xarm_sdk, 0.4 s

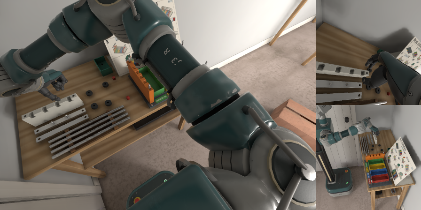R 591 122 125, 0 -1 -100, 93 -36 0, 35, tips 14 22 125, 24 72 125, 7 72 125, -10 40 66, -22 39 59. Base. Head -32 59. Camera 112 -37 564, 44 -28 -85, -53 -85 0
arm.set_servo_cartesian([590.5, 121.6, 125.0, 179.8, 0.5, 69.2])
arm.set_gripper_position(312)
arm.move_thumb(14.5, 21.7, 124.5)
arm.move_index(23.6, 72.0, 125.5)
arm.move_middle(6.6, 71.9, 125.0)
arm.move_ring(-9.9, 40.2, 65.9)
arm.move_little(-21.5, 39.4, 59.4)
base.move(0.0, 0.0, 0.0)
head.move(-32.0, 58.6)

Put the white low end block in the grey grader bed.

arm.set_servo_cartesian([599.9, 179.4, 110.2, 179.9, 0.0, 85.0])
arm.set_gripper_position(310)
arm.move_thumb(14.6, 21.8, 124.6)
arm.move_index(23.6, 71.4, 125.5)
arm.move_middle(6.5, 72.0, 125.0)
arm.move_ring(-9.9, 39.9, 65.4)
arm.move_little(-21.4, 39.1, 59.4)
base.move(-0.1, 0.0, 0.0)
